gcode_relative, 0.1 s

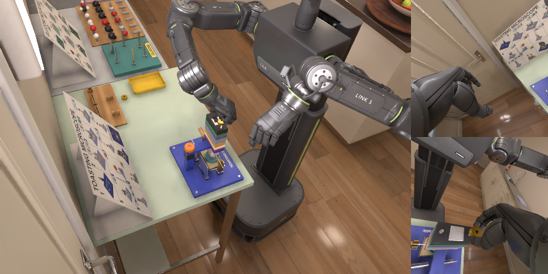R 420 71 269, 0 0 -100, -77 64 0, 19, tips 13 22 104, 20 53 105, 6 53 105, -8 35 47, -18 35 42. L 472 280 419, 0 0 -100, -100 4 0, 33, tips 13 -8 105, 12 -70 105, 5 -37 62, -9 -34 56, -18 -33 50. Base. Camera 926 606 1046, -41 -50 -76, -81 58 6

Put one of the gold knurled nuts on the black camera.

T1 G91 G1 X-0.4 Y0.7 Z-3.4 A0.2 B0.0 C-0.2 S3.5
T1 M100 (thumb) 0.5 1.0 -0.5
T1 M100 (ring) -0.4 1.3 -0.8
T2 G91 G1 X0.0 Y0.0 Z0.0 A0.0 B0.0 C0.0 S32.7
